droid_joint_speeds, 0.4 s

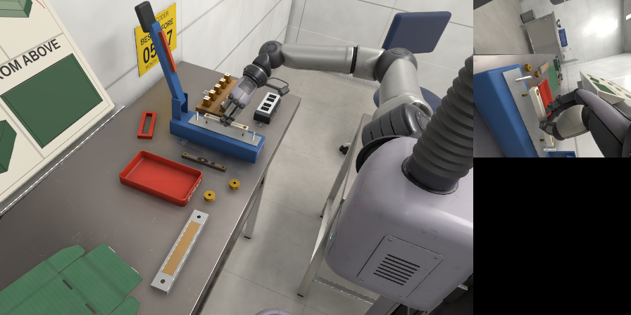R joints 123 91 48 99 -34 -62 -112, 437 -285 82, 41 27 -87, -8 96 26, 8, tips 12 29 104, 20 51 105, 5 48 105, -9 36 47. Torso joints 697. Base. Camera 186 395 645, 21 -69 -69, -92 -38 10

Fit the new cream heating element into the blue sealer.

[-0.06, -0.03, -0.06, -0.02, 0.06, 0.07, -0.13, 1.00, 0.000, 0.000, 0.000, 0.000, 0.000, 0.000, 0.000, 0.000, 0.000, 0.000, 0.000, 0.000, 0.000, 0.000, 0.000, 0.000]
